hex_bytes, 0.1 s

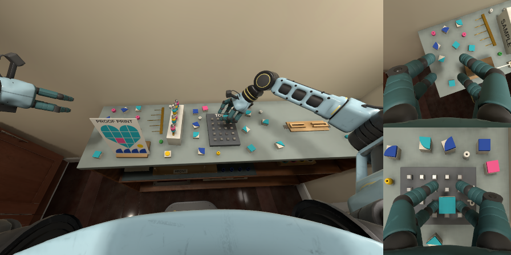R 153 486 389, -50 87 -2, -5 0 100, 25, tips 19 -21 131, 19 21 131, -19 21 131, -19 -21 131. L -423 308 303, 16 85 51, 95 0 -30, 36, tips 19 26 131, 19 -26 131, -19 -26 131, -19 26 131. Base. Head -3 56. Camera 572, 0 83 56, 100 0 0

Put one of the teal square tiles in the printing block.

7F9803801800800800C4A8008008008008008008007F380880080D808800800800800800800ACB800800800800800800800800800800800800800800800800800
